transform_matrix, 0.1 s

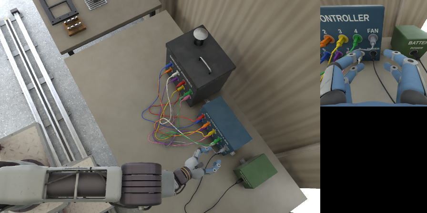R 808 -230 94, 94 4 -35, 4 -100 1, 51, tips 19 -36 146, 18 31 147, -18 32 147, -18 -32 147. Base. Camera 538 -224 1175, 16 29 -95, 88 -47 0
matrix: 0.347 0.043 0.937 0.808 0.025 -0.999 0.037 -0.230 0.937 0.010 -0.348 0.094; gripper: 0.051; thumb: 0.019 -0.036 0.146; index: 0.018 0.031 0.147; middle: -0.018 0.032 0.147; ring: -0.018 -0.032 0.147
base: 0.000 0.000 0.000

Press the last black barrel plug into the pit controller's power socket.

matrix: 0.347 0.045 0.937 0.773 0.025 -0.999 0.039 -0.230 0.938 0.009 -0.348 0.128; gripper: 0.058; thumb: 0.019 -0.040 0.146; index: 0.018 0.032 0.147; middle: -0.018 0.033 0.146; ring: -0.018 -0.033 0.147
